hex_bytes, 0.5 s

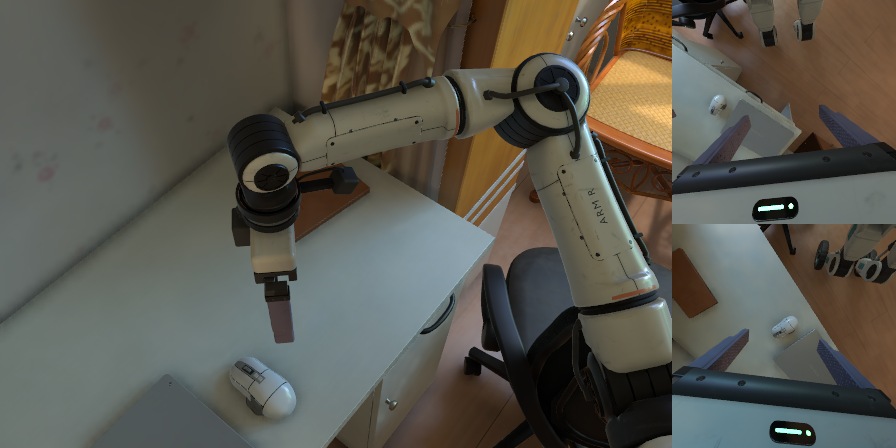R -73 718 427, 0 100 0, 10 0 -100, 128. L -52 617 46, 0 100 0, 10 0 -100, 128. Camera 1777, 0 80 59, 100 0 0

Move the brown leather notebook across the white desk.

7FE80167C8008008000008017FE678800800800000
